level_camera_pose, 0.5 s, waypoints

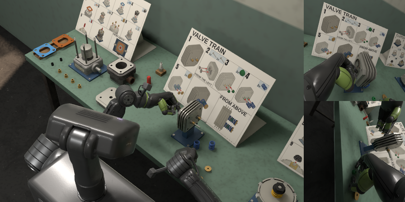R 133 1129 765, 36 93 4, -9 -1 100, 16, tips 17 25 106, 17 68 107, 6 44 75, -10 40 66, -21 39 60. L 106 1011 931, 70 56 -44, -52 -1 -85, 0, tips 21 -44 80, 17 -49 125, 6 -44 74, -10 -40 66, -22 -39 60. Base. Camera 1127, 0 71 70, 100 0 0
R533782441536593504491499600016t500500500i500500500m500500500r500500500l500500500 L527753483570556456448499415000t500500500i500500500m500500500r500500500l500500500 B500500500

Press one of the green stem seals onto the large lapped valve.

R533783441536593504491499600007t501505501i501492501m499500500l500499500 L527753482570556456448499415000i501504499
